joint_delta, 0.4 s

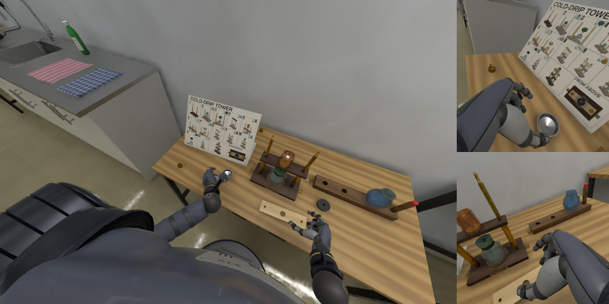R joints -41 22 -14 131 -32 -35 109, 348 -180 848, 55 54 -64, 70 -71 0, 48, tips 15 3 124, 15 90 125, 6 44 74, -10 40 66, -21 39 60. L joints -13 19 -32 107 -47 -63 138, 449 195 776, 70 -25 -67, -34 -94 0, 48, tips 15 -3 125, 15 -90 126, 6 -43 75, -10 -40 66, -21 -39 59. Torso joints 749. Base. Camera 119 26 1452, 56 21 -80, 35 -94 0

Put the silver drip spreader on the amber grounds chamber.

R500498500499498501500499t500500500m500500500r500501500l500500500 L507478492447469520532499t500500499i500500499m500500500r500500500l501500501 B500500500
